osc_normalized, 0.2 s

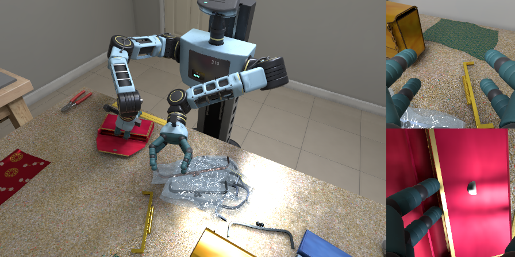R 508 -167 35, -21 -36 -91, -95 -15 28, 94, tips 19 -19 131, 19 92 115, -19 91 115, -19 -18 132. L 672 136 176, 89 35 -31, 36 -93 0, 70, tips 19 43 131, 19 -43 131, -19 -43 131, -19 43 131. Camera 1048 374 738, -67 -30 -68, -46 89 5

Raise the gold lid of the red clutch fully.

[-0.009, -0.015, 0.105, 0.159, 0.057, 0.085, -0.70, 0.000, 0.000, 0.000, 0.000, 0.000, 0.000, 0.000, 0.000, 0.000, 0.000, -0.002, -0.004, 0.000, 0.000, 0.000, 0.000, 0.000, 0.000, -0.24, 0.000, 0.000, 0.000, 0.000, 0.000, 0.000, 0.000, 0.000, 0.000, 0.000, 0.000, 0.000]
